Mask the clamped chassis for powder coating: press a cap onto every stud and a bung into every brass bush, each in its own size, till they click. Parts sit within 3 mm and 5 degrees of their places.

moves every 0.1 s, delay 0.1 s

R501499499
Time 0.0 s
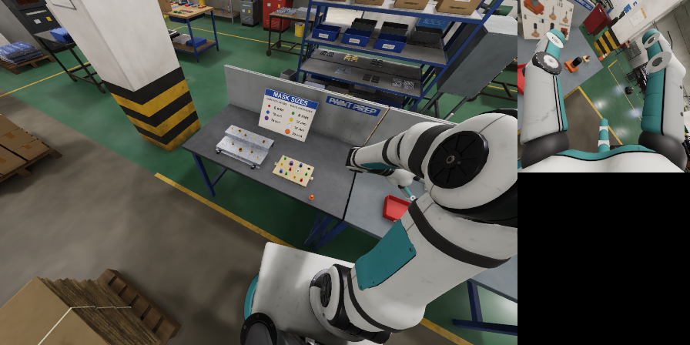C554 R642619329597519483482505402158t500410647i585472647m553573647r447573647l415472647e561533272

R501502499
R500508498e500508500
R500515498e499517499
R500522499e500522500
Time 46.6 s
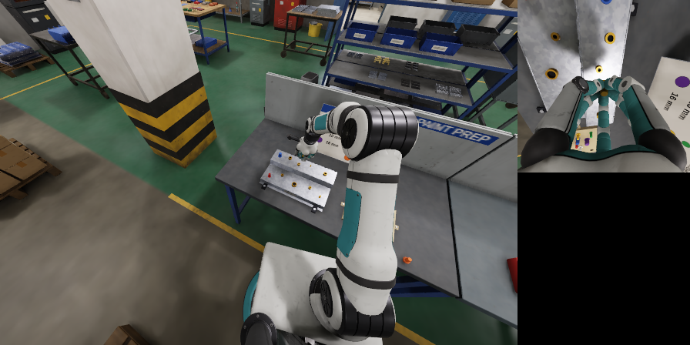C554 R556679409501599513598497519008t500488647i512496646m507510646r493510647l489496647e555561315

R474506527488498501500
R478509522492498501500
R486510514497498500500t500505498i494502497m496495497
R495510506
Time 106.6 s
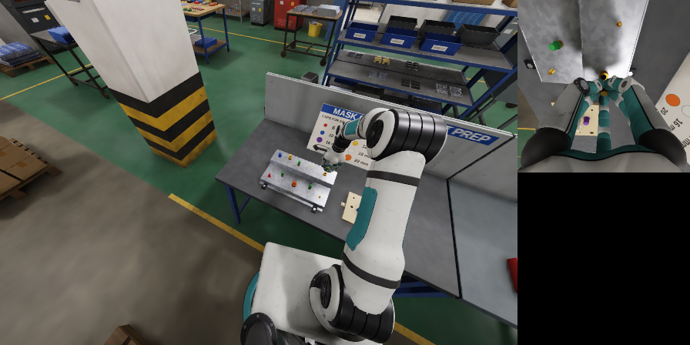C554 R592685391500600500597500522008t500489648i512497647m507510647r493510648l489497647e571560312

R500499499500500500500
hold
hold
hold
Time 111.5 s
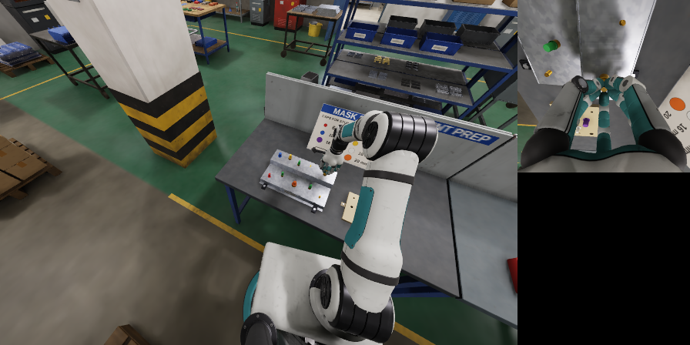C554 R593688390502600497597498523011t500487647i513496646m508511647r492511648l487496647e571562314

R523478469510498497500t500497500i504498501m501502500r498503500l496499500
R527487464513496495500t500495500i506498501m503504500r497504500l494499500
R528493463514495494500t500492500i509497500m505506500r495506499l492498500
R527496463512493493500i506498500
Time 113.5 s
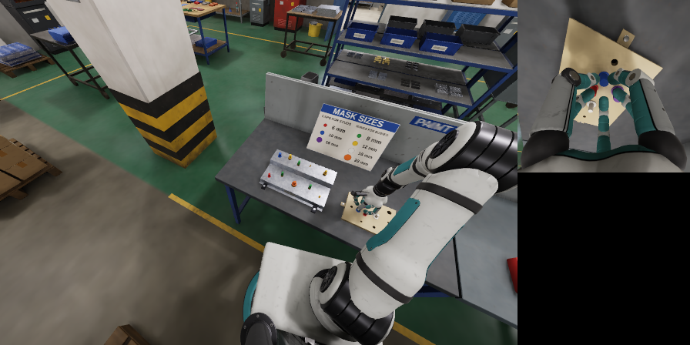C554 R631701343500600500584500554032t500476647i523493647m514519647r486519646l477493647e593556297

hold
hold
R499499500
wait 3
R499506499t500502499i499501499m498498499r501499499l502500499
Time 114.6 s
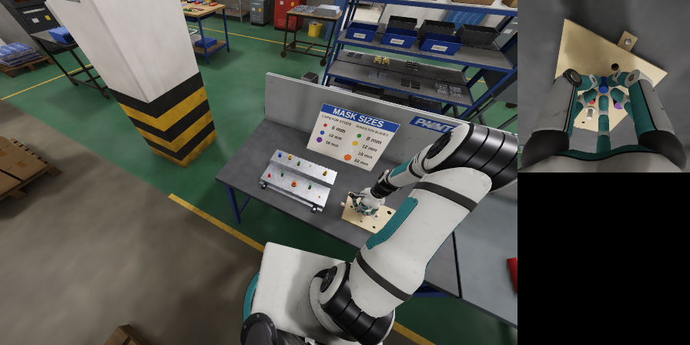C554 R631706344500600500584500554025t500479646i520493646m512516646r487517646l480494646e594559299

R500505499t500505500i496501500m497496500r502497500l504501500
Rt500505500i495502500m497495500r503496500l505502500
Rt500505500i495501500m497496500r503496500l504501500
Rt500505500i495501500m497495500l505502500
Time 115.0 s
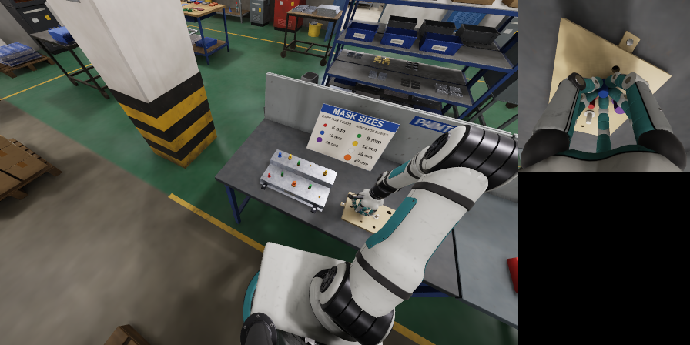C554 R631709344500600500584500554016t500485647i516495647m509512647r490514647l484495647e596561300

Rt500500499i495502500m499499499r503496500l501500500
Ri495502500r501500500
R500499499t500504498i497501498m496495497r502497498l505502497
R499492499t500509497i493502495m493491495r505494495l510504495
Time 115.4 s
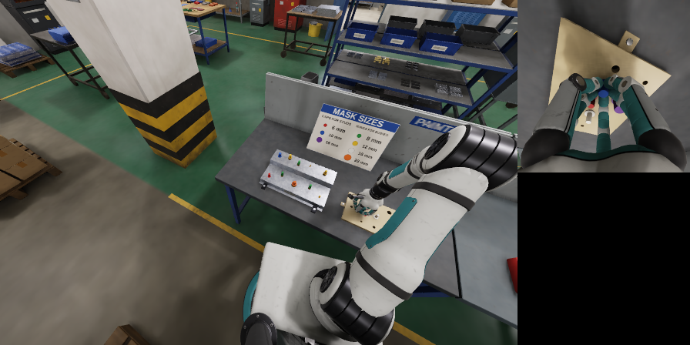C554 R631708344500600500584500554014t500485646i513496648m509512647r491513647l485495647e596561300

R498483500501500499500t500507498i494502496m494492496r504494496l509503496
R493471501503502498500i494502496
R486463502505505497500r504494496
R476463506508508495500i494501496m494492495
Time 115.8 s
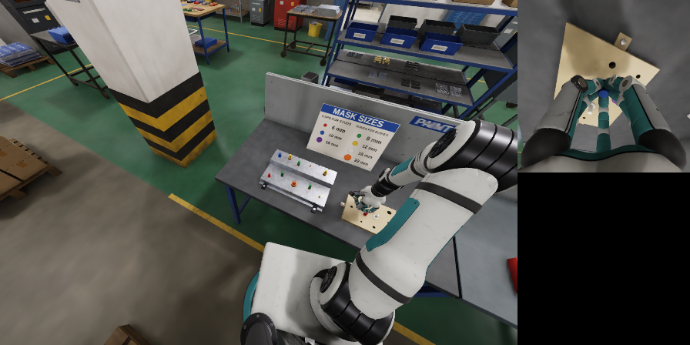C554 R629700344502600503585497552012t500487647i513496646m508511648r491512647l486495647e592556297

R466470510511510494500l508503495
R458480512512511496500
R454488514509513499500t500506497
R453494515502513504500i493501496r505493496l509503495
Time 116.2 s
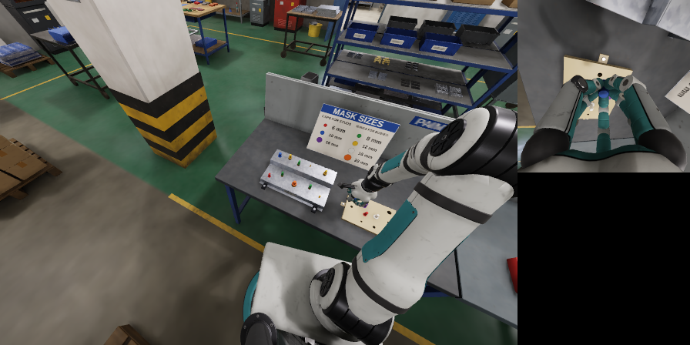C554 R614688349510598517591484537012t500487647i513496646m508511648r491512646l486495647e579544289

R453498516495512508500m493492494
R454502517491510508500
R455504517489507507500
R460507514491502505500
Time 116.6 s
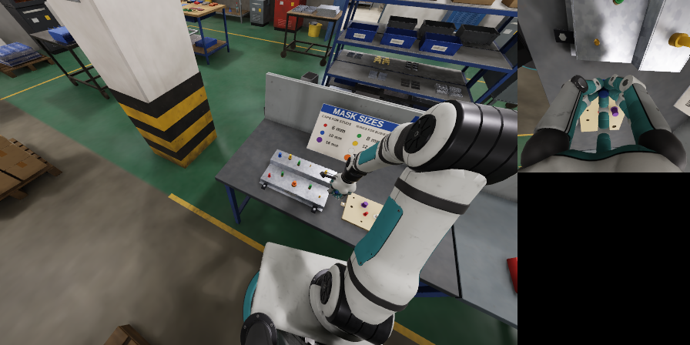C554 R593688356504600508597494522011t500487647i513496646m508511647r491512646l486495647e571544293

R469510510494499504500
R482511504
R493511501500499501500
hold
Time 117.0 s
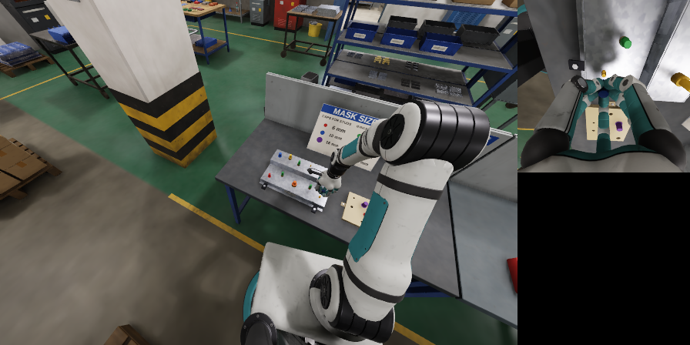C554 R582693360500600500598500522011t500487647i513496646m508511647r491512646l486495647e567548300

R501502499
hold
hold
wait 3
R502499498
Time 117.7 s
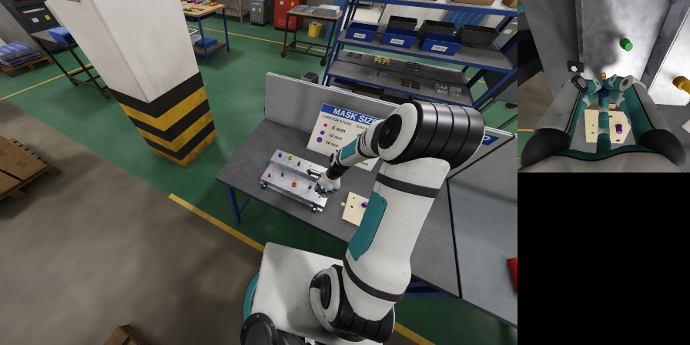C554 R582694360500600500597500523011t500487647i513496646m508511647r491512646l486495647e567549301

Ri493501497m493493496r504493496l508504496
R501499499
hold
hold
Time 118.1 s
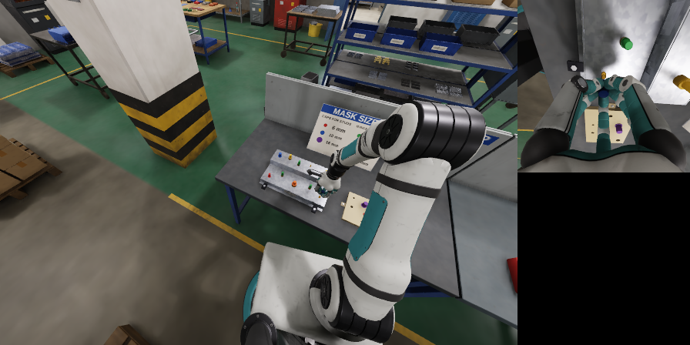C554 R582694360500600500597500523012t500487647i513496646m508511648r491512647l486495647e567549301

hold
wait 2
R500505499
R500510499501500501500
R500512499
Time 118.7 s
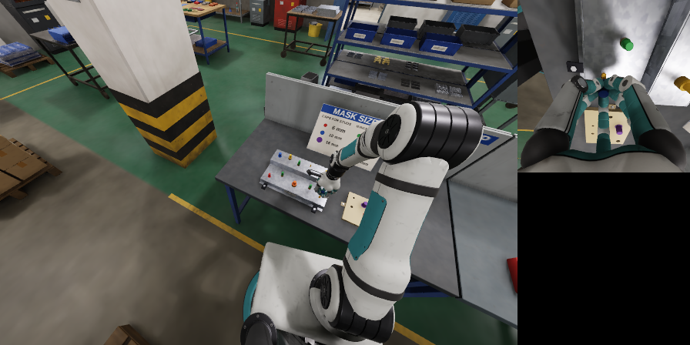C554 R582696360500600500597500523011t500487647i512496646m508511648r491512647l486495647e567549302

R501510499501500500500
R500507499501500500500
R500505499
R500504498
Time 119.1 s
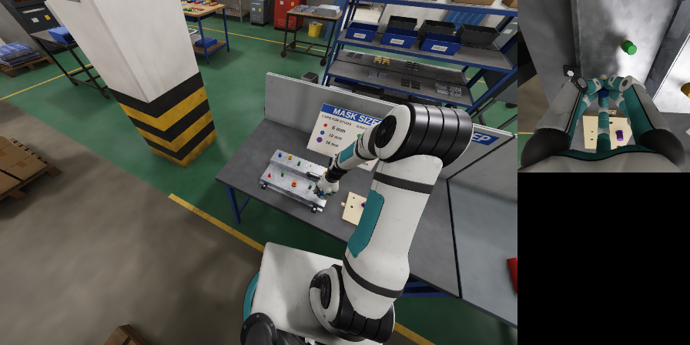C554 R582700360499600502597500523011t500487647i512496646m508511648r491512647l486495647e568552305

R501503499
R501502499
hold
hold
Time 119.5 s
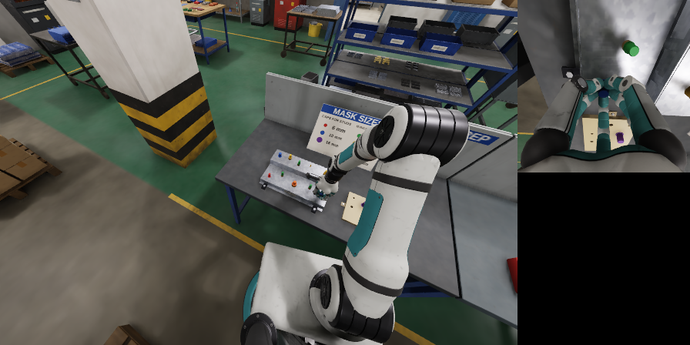C554 R582701360499600501597500523011t500487647i512496646m508511648r491512647l486495647e569553306

hold
R500503499t500510495i489502494m490489492r507490493l513505493
R500507499t500511494i488502493m489487490r509489492l515506491
R501509499r509488492
R501509499i488502493
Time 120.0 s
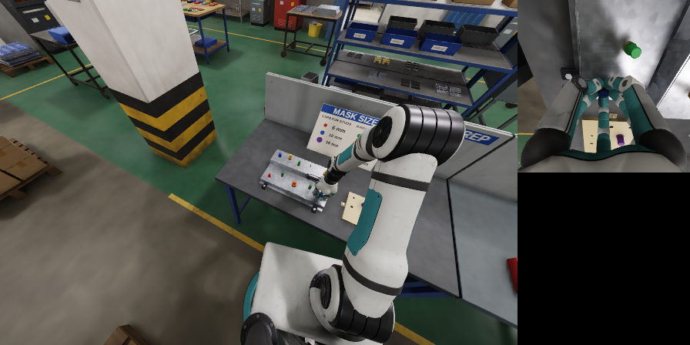C554 R582703360499600502597500523011t500487647i512496646m508511648r491512646l486496647e569554307

R500507499
R500507499
R501507499
Ri488504492m490487490r508489492l514505491
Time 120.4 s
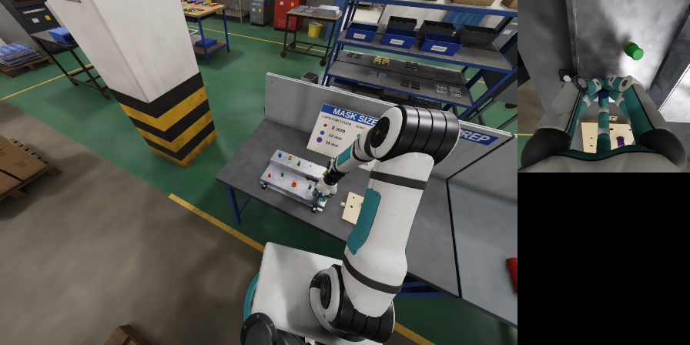C554 R582705361499600502597500523010t500487647i512496646m508510647r491511646l486495647e569555309

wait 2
R500503499
R500500498
R501498499
R501496499
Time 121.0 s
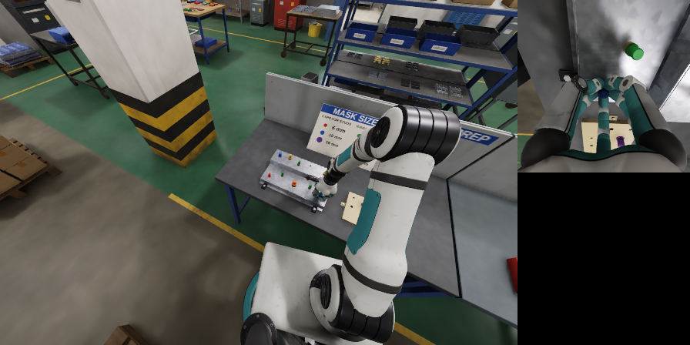C554 R582705360499600502597500523011t500487647i512496645m508510647r491511646l487495646e569555308

hold
R500496499
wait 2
R501497499t500508496i491503495m492490494r506491495l511504495
R501498499t500503499i497501498m497496498r502497498l504501498
R501497499t500499500i501500500m500500499r500501500l500500499
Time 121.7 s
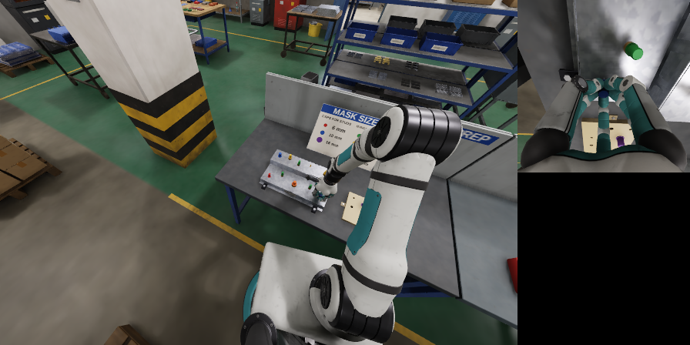C554 R582704360499600502597500523011t500487647i512496646m508511647r491512646l486495647e569554307

R501495499m500500499
R500487499m500501499r500501499l500500499
R503479497t500500499i501500499r499500499l499500499
R515473492503502499500t500498499i503499499m502502499r498502499l498499499
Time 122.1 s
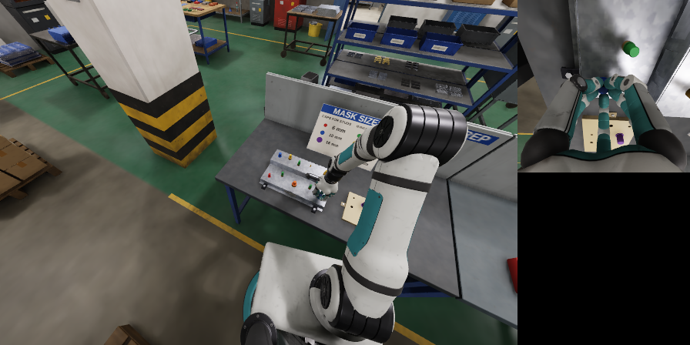C554 R582701360499600502597500523014t500485647i514496646m509512647r491513646l485494646e569553306

R530472486505505498500i502499500m501502500r499501500l498500500
R542479481509505496500t500495500i505498501m503504500r497504501l495499501
R548488478511504494500t500494500i506498501m503505500r497505501l494499501
R550495477510503493500i505498501r498504501l496499501
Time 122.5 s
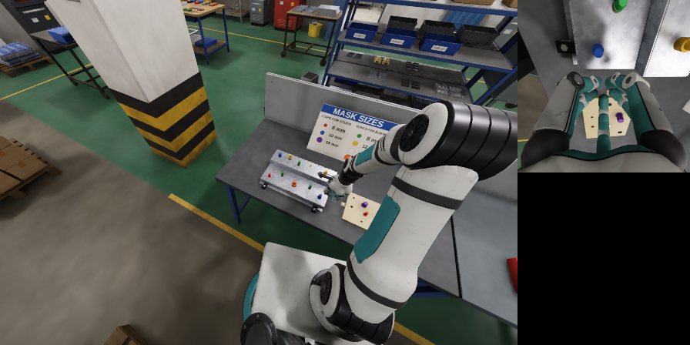C554 R596691355504599512598494517021t500482647i517495646m511514647r488516646l482494646e571545295

R551498478506502494500r499501500
R551501478498502498500
R552502479492502502500
R550506480489502505500
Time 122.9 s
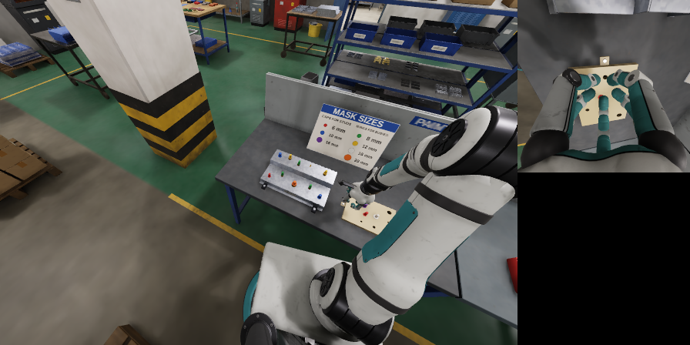C554 R618690346509598516599489513028t500478647i521493646m513518646r487518646l479493647e579544289

R547511481488503507500
R537517485491503506500
R525520489495503503500
R512518494
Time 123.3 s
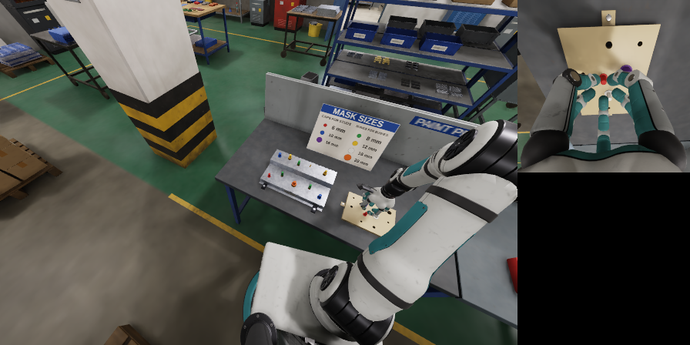C554 R635696339500600501600500510028t500478647i521493646m513518646r487518646l479493647e592552291

R504513497499501500500
R500506499
hold
hold
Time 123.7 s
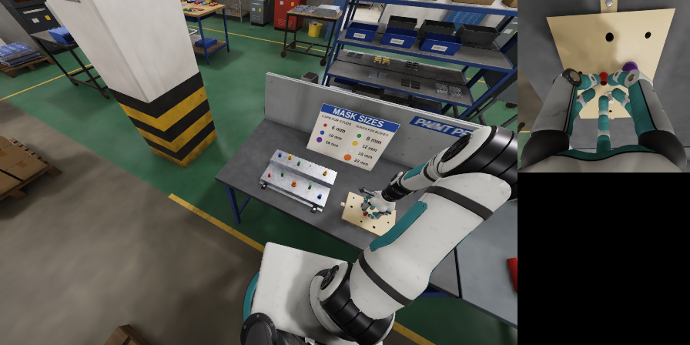C554 R638701338500600500600500508028t500478647i521493646m513518646r487518646l479493647e597556294

hold
hold
hold
R499500500
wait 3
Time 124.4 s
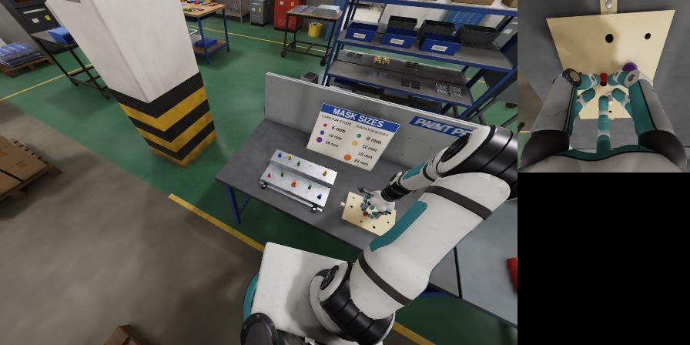C554 R637702338500600500600500508028t500478647i521493646m513518646r487518646l479493647e596556294

R499506499t500501500m500499500r501500500l501501500
R499512499t500504499i495502498m497495498r503496498l506502498
R499514499t500501500i499500500m499499500r501499500l502501500
R500512499t500503500i497501500m498497500r502497500l504501500
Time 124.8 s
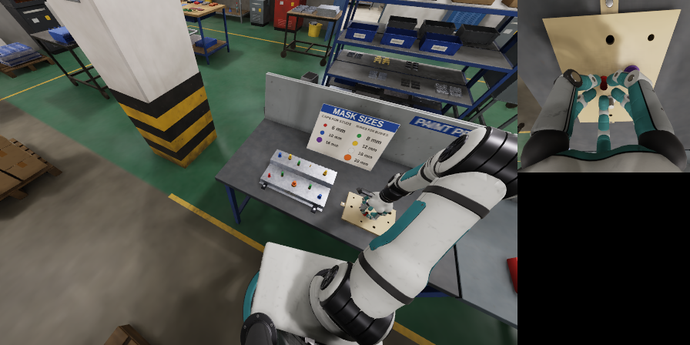C554 R637705338500600500600500508023t500480646i519494646m512516646r488516646l481494646e597558295

R500508499t500504501i497501501m498498501l503501501
R500505499m498497500r502497500l505501500
Rt500505500i496501500m497496500r502497500l505502500
Rt500506500i495502500m497496500r502497501l505502500
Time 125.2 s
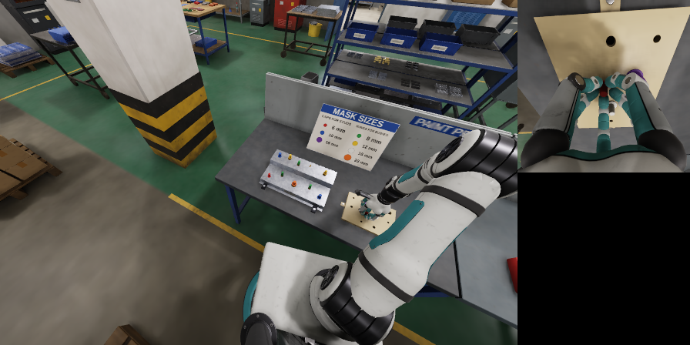C554 R637709338500600500600500508017t500484647i516495647m510513646r490514646l485495647e599561297

Rt500505500i495502500m497496500r503497500l505502500
Rt500505500i495502500m497496500r503496500l506502500
Rt500501499i494502499m500500499r503495499l501500499
R499498499t500503498i496501498m498497498r502497498l505501497
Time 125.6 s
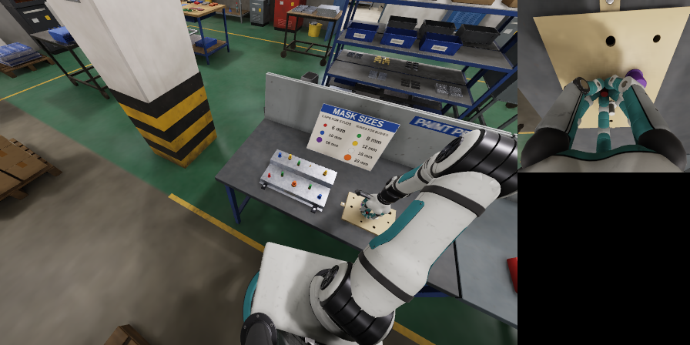C554 R637708338500600500600500508010t500488648i513496648m508511648r492511647l488496648e599561297

R499493499t500506496i492502495m494492495r504494495l509503494
R499484500t500507496i491503494m494491495r505494495l511503494
R498471501502500498500m494492495l510503495
R495460503505500495500t500506497
